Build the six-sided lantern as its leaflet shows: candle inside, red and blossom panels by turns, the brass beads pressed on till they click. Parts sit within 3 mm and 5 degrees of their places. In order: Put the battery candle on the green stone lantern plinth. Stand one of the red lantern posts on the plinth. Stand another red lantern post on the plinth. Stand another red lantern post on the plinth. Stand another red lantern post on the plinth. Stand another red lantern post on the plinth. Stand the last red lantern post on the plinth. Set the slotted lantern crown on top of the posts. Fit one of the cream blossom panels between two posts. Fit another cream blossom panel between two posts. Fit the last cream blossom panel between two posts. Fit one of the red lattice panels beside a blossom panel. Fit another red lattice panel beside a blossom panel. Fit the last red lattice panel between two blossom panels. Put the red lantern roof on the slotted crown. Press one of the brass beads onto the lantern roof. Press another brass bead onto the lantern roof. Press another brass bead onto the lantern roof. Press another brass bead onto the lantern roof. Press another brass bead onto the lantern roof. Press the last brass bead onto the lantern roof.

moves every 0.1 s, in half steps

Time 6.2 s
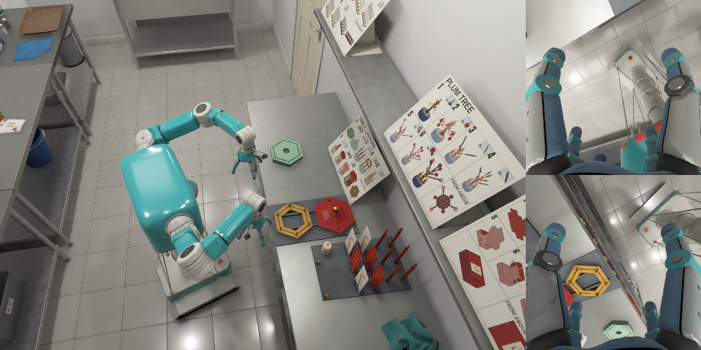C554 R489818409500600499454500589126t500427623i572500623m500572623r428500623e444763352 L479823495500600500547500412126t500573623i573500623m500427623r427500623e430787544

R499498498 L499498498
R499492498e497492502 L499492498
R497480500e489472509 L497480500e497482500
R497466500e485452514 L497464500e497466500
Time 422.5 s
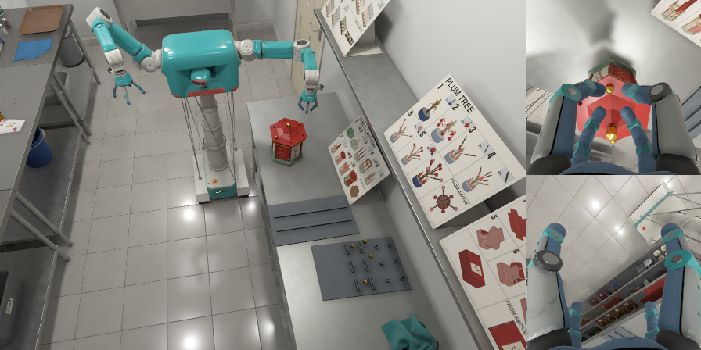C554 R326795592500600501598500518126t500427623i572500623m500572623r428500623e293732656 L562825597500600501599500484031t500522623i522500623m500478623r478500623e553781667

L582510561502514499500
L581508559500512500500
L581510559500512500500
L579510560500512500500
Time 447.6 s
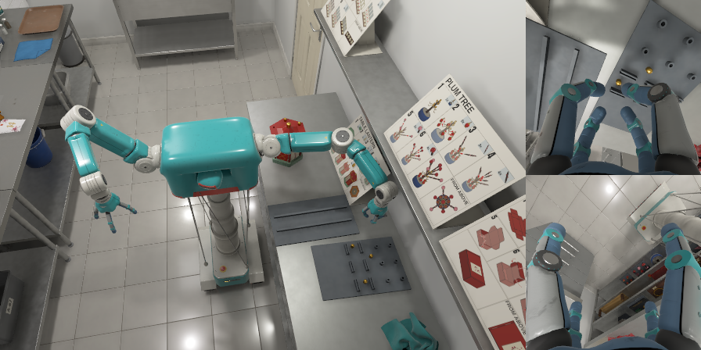C554 R354795412500600501599500515126t500427623i572500623m500572623r428500623e323732479 L625845437500600501598501480031t500522623i522500623m500478623r478500623e585782499

B546499502
B540499502
B537499502
B533500502
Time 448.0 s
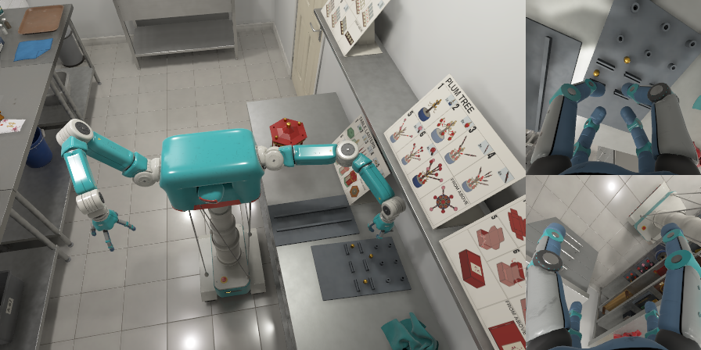C554 R357795395500600501599500515126t500427623i572500623m500572623r428500623e326732461 L627845419500600502598501480031t500522623i522500623m500478623r478500623e588782481

B529500502
B523500502
B518500502
B514500502
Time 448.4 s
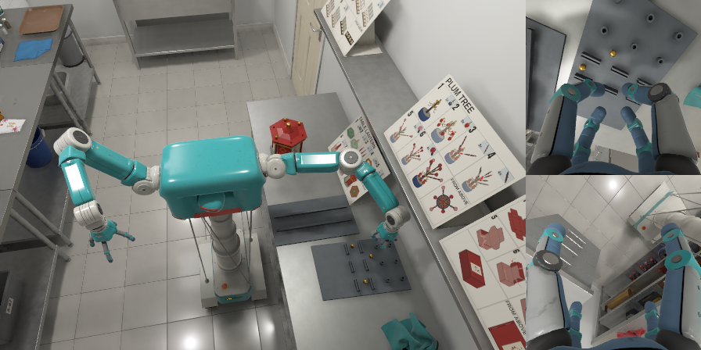C554 R358795385500600501599500515126t500427623i572500623m500572623r428500623e328732450 L629845410500600502598501480031t500522623i522500623m500478623r478500623e589782470

B509500502
B504500502
hold
hold
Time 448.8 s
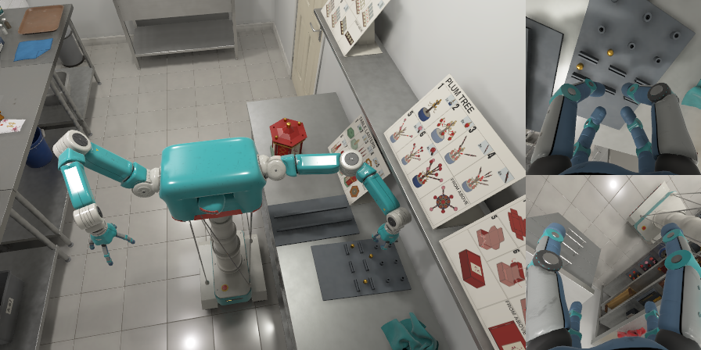C554 R359795383500600501599500515126t500427623i572500623m500572623r428500623e328732447 L629845409500600501598501481031t500522623i522500623m500478623r478500623e590782468

hold
hold
hold
hold
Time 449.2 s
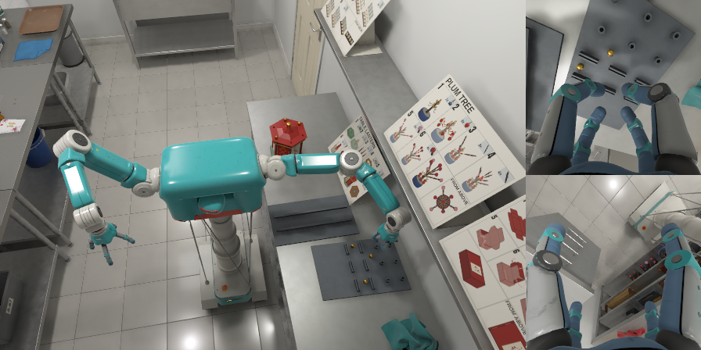C554 R359795383500600501599500515126t500427623i572500623m500572623r428500623e328732447 L629845409500600501598501481031t500522623i522500623m500478623r478500623e590782468

hold
L502524506500496500500
L504552509500494500500
L505574514499492498500
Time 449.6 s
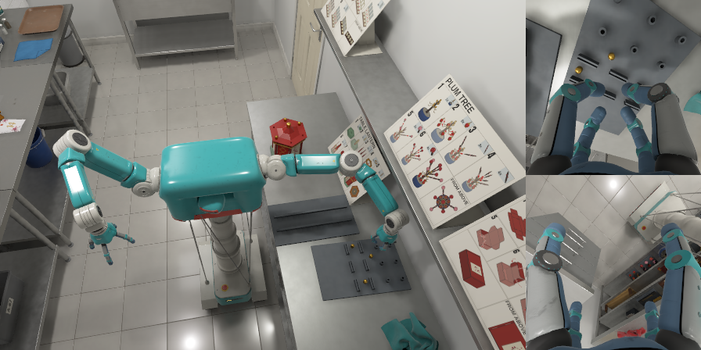C554 R358795383500600501599500515126t500427623i572500623m500572623r428500623e328732447 L630852410500600501599500484031t500522623i522500623m500478623r478500623e590784468

L505586516497490500500
L505592516498490501500
L505590514499492498500
L502586506499496498500
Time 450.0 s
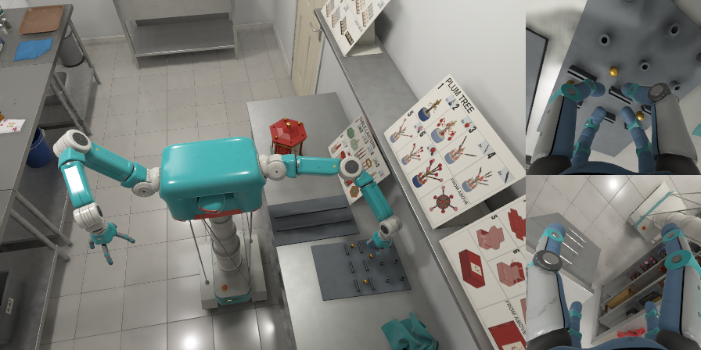C554 R359795383500600501599500515126t500427623i572500623m500572623r428500623e328732447 L631870413500600500599500490031t500522623i522500623m500478623r478500623e591791467

L501578504500498500500
L500562503
L500544503
L500522500
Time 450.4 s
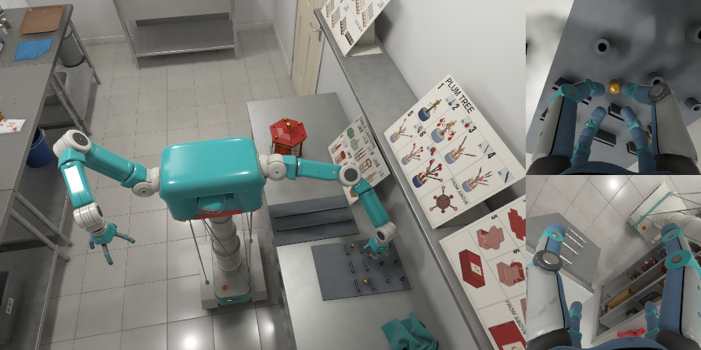C554 R359795383500600501599500515126t500427623i572500623m500572623r428500623e328732448 L631886414500600501600500491031t500522623i522500623m500478623r478500623e590800464

L500504500
hold
hold
L499518498
L498536497498498501500
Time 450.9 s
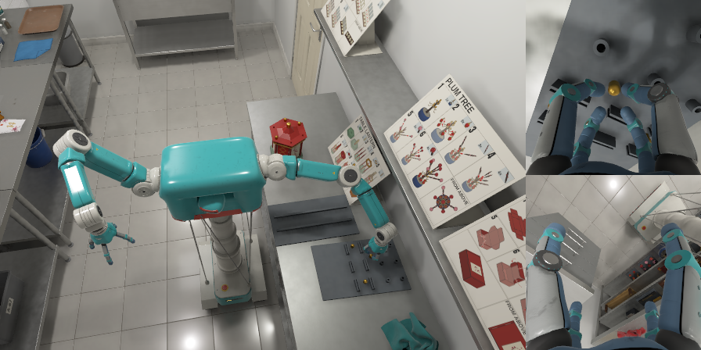C554 R358795383500600501599500515126t500427623i572500623m500572623r428500623e328732447 L631886414500600500600500491031t500522623i522500623m500478623r478500623e590802463

L498538497
L499530498
L500516500
hold
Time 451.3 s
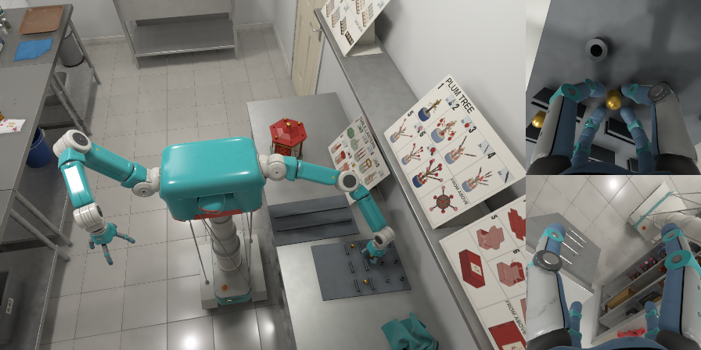C554 R359795383500600501599500515126t500427623i572500623m500572623r428500623e328732447 L631894413500600500600500491031t500522623i522500623m500478623r478500623e589807461

hold
Lt500496500i497500500m500504500r504500500
Lt500489500i489500500m500511500r511500500
Lt500489495i485500493m500516493r516500493
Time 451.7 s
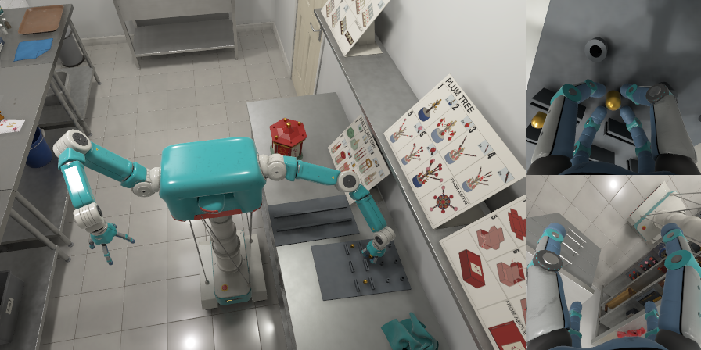C554 R359795383500600501599500515126t500427623i572500623m500572623r428500623e328732447 L631894413500600500600500491024t500519623i520500623m500481623r481500623e589807461

Lt500498500i498500500m500502500r502500500
Lt500500501i499500501m500502501r501500501
Lt500484492i479500488m500521488r521500488
Lt500469476i460500464m500540463r540500463
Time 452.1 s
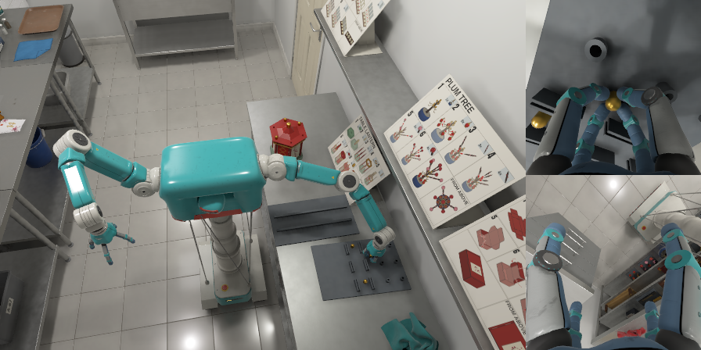C554 R359795383500600501599500515126t500427623i572500623m500572623r428500623e328732447 L631894413500600500600500491016t500515623i515500623m500485623r485500623e589807461

Lt500464463i456500444m500543443r544500443
L498492501t500465465i458500446m500542445r542500445
L497468500t500466466i458500448m500542447r542500447
L495444496
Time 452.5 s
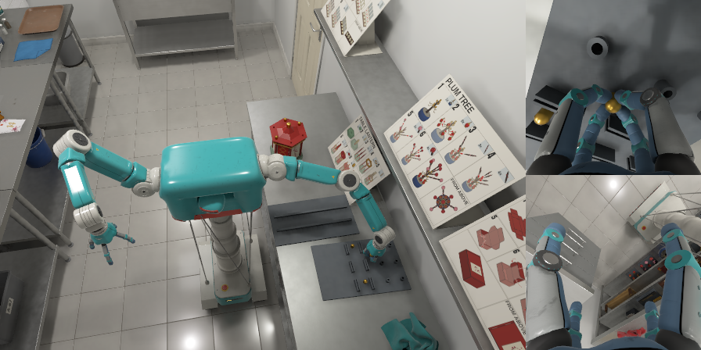C554 R359795383500600501599500515126t500427623i572500623m500572623r428500623e328732447 L631892413500600500600500491009t500511621i512500621m500489621r489500621e590805462

L476430478499502498500
L454430457
L444434447500504500500
L441436447
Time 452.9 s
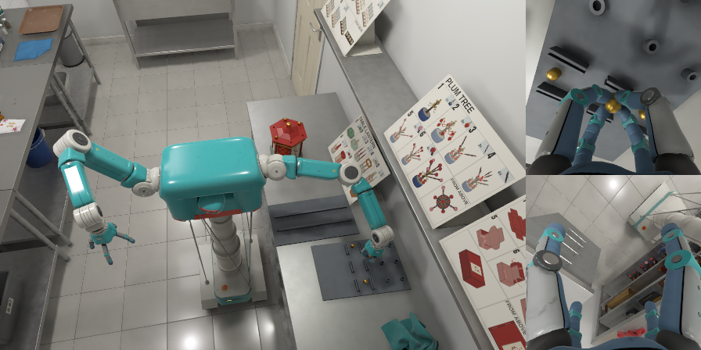C554 R358795383500600501599500515126t500427623i572500623m500572623r428500623e328732447 L622877405500600499599499490009t500511621i512500621m500489621r489500621e590796463

L440436445501504502500
L441436447
L439436443500504500500
L439436443
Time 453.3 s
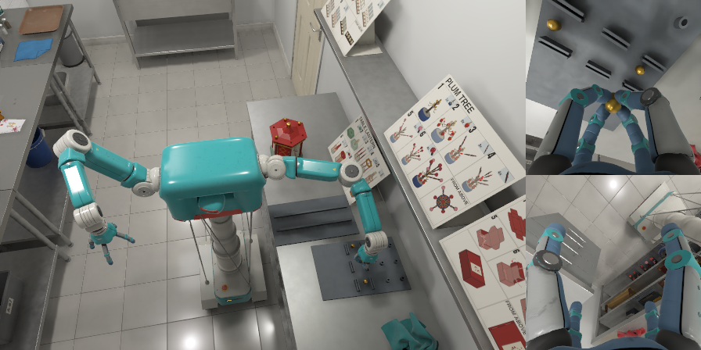C554 R359795383500600501599500515126t500427623i572500623m500572623r428500623e328732448 L609864392500600500599500487009t500511621i512500621m500489621r489500621e590792459

L440438445500502500500
L440436445500504500500
L440436445
L439436446500504500500
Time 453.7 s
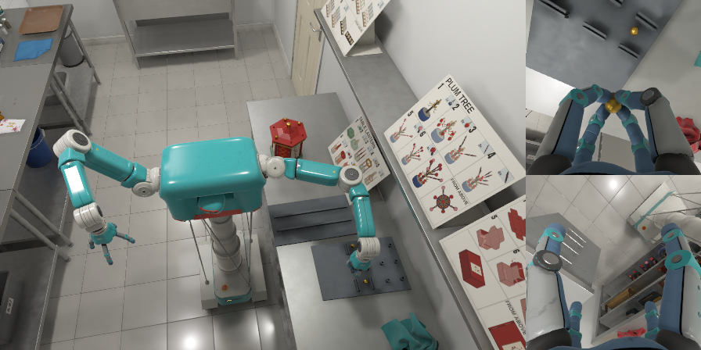C554 R359795383500600501599500515126t500427623i572500623m500572623r428500623e328732448 L596850380500600500599499485009t500511621i512500621m500489621r489500621e588790451

L439436446
L440436445501504502500
L441438447
L441438447500502500500
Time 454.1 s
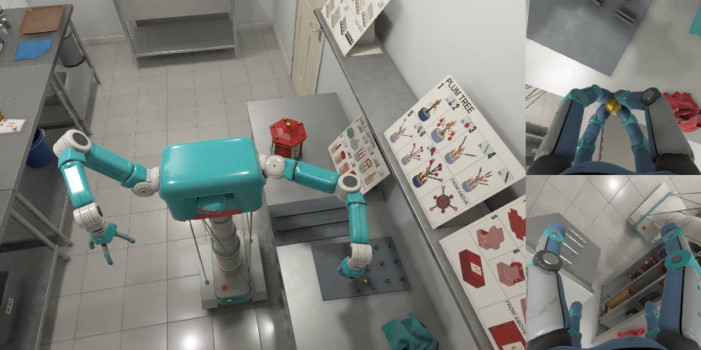C554 R358795383500600501599500515126t500427623i572500623m500572623r428500623e328732448 L584838369500600500598500482009t500511621i512500621m500489621r489500621e584789439

L443440448500504500500
L448446455
L459456463497502500500
L472466473
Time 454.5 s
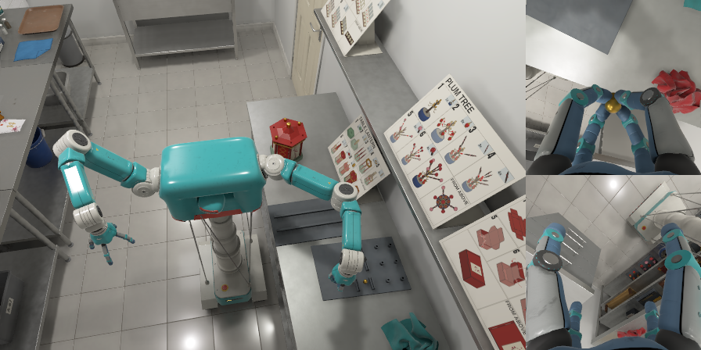C554 R358795383500600501599500515126t500427623i572500623m500572623r428500623e328732448 L571826356500600500598500480009t500511621i512500621m500489621r489500621e577786427

L486482488500500500500
hold
hold
hold
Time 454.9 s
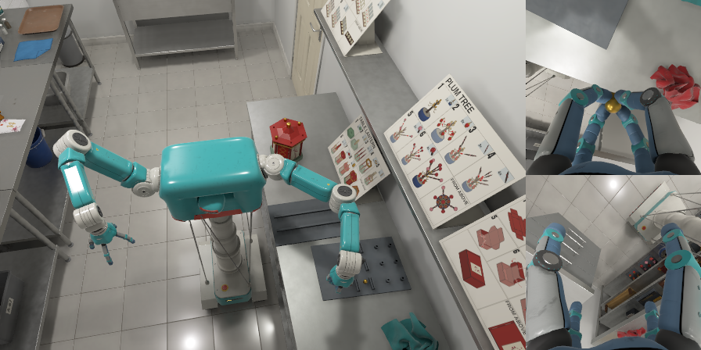C554 R358795383500600501599500515126t500427623i572500623m500572623r428500623e328732448 L570824355500600500598500480009t500511621i512500621m500489621r489500621e576785425

hold
L498496501
B497500500
B492500500
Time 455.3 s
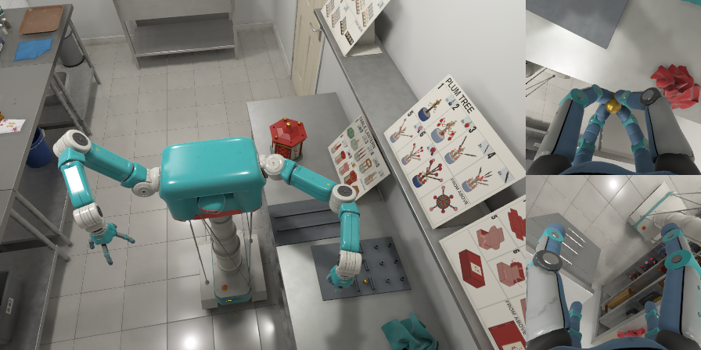C554 R358795383500600501599500515126t500427623i572500623m500572623r428500623e328732448 L569824355500600500598500480009t500511621i512500621m500489621r489500621e576785426

B487500501
B481500502
B475500503
B470499504
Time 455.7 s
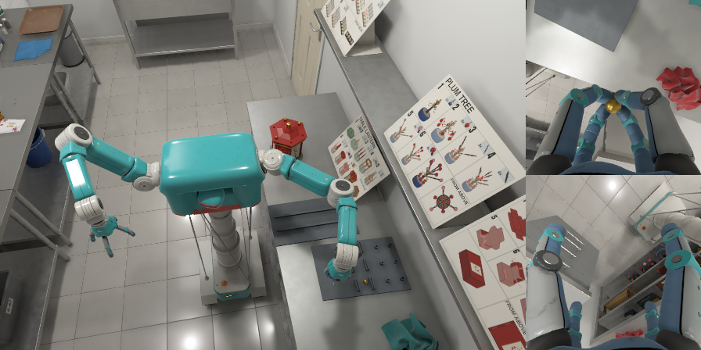C554 R357795392500600501599500515126t500427623i572500623m500572623r428500623e327732457 L568824363500600500598500480009t500511621i512500621m500489621r489500621e574785433

B465499504
B460499504
B455499503
B450499503
